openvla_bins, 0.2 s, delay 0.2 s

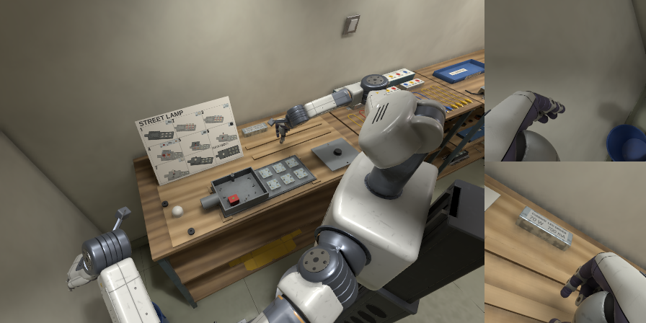R 181 -114 1144, 1 70 72, -24 -69 68, 17, tips 15 24 125, 15 69 126, 6 43 74, -10 40 67, -21 39 59. L -368 300 634, 3 69 73, 100 2 -6, 96, tips 15 12 123, 21 -106 124, 4 -106 125, -13 -107 122, -28 -104 102. Base. Camera 854, -4 -69 -72

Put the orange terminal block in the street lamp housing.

154 103 154 130 133 131 44 128 128 128 128 128 128 128 128 128 128 128 128 128 128 128 128 128 128 128 128 128 255 128 128 128 128 128 128 128 128 128 128 128 128 128 128 128 128 128 128
